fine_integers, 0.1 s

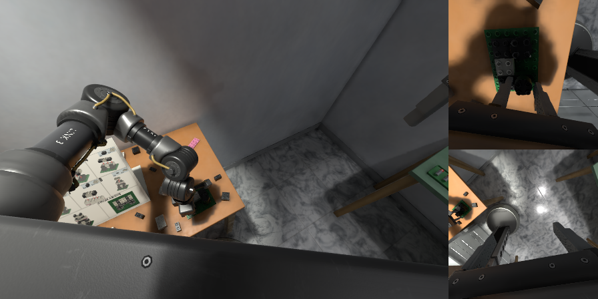R 371 -350 521, 0 0 -100, 18 -98 0, 110. L 302 158 43, 0 0 -100, -94 -33 0, 40. Camera 121 7 739, 55 6 -83, 10 -99 0
37107,-35042,52090,-31288,-2801,-41,11000,30217,15839,4292,25650,-18126,92,4038

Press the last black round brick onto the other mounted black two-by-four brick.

37058,-35042,52130,-31291,-2779,-48,11000,30181,15845,4309,25651,-18122,88,4538
